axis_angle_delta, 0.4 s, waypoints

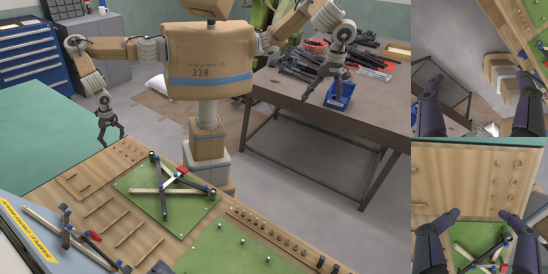R 127 -490 129, 0 1 -100, -62 78 1, 69, tips 0 -44 146, 0 42 147. L 445 308 446, 0 0 -100, 0 -100 0, 126, tips 0 75 146, 0 -74 147. Base. Camera 1147 -311 900, -76 20 -61, 24 97 3

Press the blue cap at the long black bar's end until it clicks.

right position: -0.2 -0.4 0.1; rotation: 0.14 0.98 -0.16 0.1; gripper: 7.0; thumb: 0.0 0.0 0.0; index: 0.0 0.0 0.0
left position: 0.1 0.0 -0.1
base: 0.0 0.0 0.0
